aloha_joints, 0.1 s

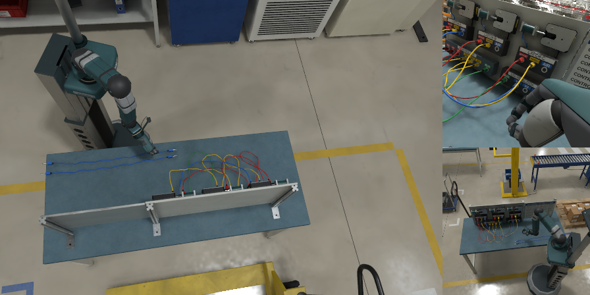R joints 35 58 131 -61 32, 454 -240 1047, 44 8 -90, 49 -86 16, 0, tips 12 44 119, 20 52 123, 7 45 62. Torso joints 936. Base. Camera 747 -864 2802, 3 38 -92, 98 19 11
[0.614, 1.021, 2.279, -1.062, 0.558, 0.00, 0.012, 0.044, 0.119, 0.020, 0.052, 0.123, 0.007, 0.045, 0.062, 0.936, 0.000, 0.000, 0.000]

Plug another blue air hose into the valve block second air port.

[0.645, 1.161, 2.248, -1.169, 0.755, 0.03, 0.014, 0.035, 0.122, 0.018, 0.059, 0.126, 0.007, 0.045, 0.063, 0.936, 0.000, 0.000, 0.000]
